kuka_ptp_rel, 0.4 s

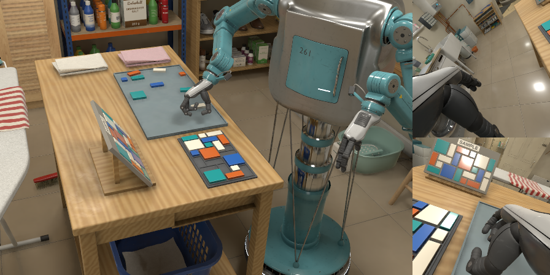R joints -33 53 -3 134 0 -57 97, 328 -338 897, 25 29 -92, 77 -64 1, 20, tips 17 23 107, 17 71 108, 6 44 74. L joints 5 28 -5 144 20 -104 26, 361 252 1006, -3 0 -100, -100 0 3, 96, tips 15 12 123, 21 -106 124, 4 -106 125. Torso joints 391. Base. Camera 1524 619 1782, -67 -51 -54, -62 78 3

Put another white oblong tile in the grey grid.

R: PTP_REL {A1 -12.74, A2 -11.88, A3 9.01, A4 4.20, A5 -8.75, A6 -8.93, A7 10.08}
L: PTP_REL {A1 0.10, A2 -0.02, A3 -0.06, A4 -0.03, A5 -0.02, A6 -0.07, A7 0.01}
